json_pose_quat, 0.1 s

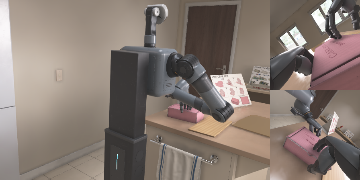R 435 -34 86, 10 3 -99, 99 13 10, 56, tips 17 12 123, 27 82 125, 6 86 124, -16 83 121. L 594 11 40, -2 -50 -86, -17 85 -49, 0, tips 16 -42 123, 24 -53 126, 6 -51 125, -13 -41 62. Base. Camera -1009 -811 557, 74 63 -22, 66 -75 5
{"right": {"position": [0.435, -0.034, 0.086], "rotation": [0.027, 0.658, 0.751, 0.043], "gripper": 0.056, "thumb": [0.017, 0.012, 0.123], "index": [0.027, 0.082, 0.125], "middle": [0.006, 0.086, 0.124], "ring": [-0.016, 0.083, 0.121]}, "left": {"position": [0.594, 0.011, 0.040], "rotation": [0.034, 0.077, -0.962, 0.260], "gripper": 0.000, "thumb": [0.016, -0.042, 0.123], "index": [0.024, -0.053, 0.126], "middle": [0.006, -0.051, 0.125], "ring": [-0.013, -0.041, 0.062]}, "base": [0.000, 0.000, 0.000]}

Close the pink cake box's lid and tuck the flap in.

{"right": {"position": [0.435, -0.034, 0.082], "rotation": [0.024, 0.659, 0.751, 0.041], "index": [0.026, 0.083, 0.125], "ring": [-0.015, 0.083, 0.121]}, "left": {"thumb": [0.017, -0.044, 0.123], "index": [0.024, -0.051, 0.125], "middle": [0.006, -0.049, 0.124], "ring": [-0.013, -0.041, 0.063]}}
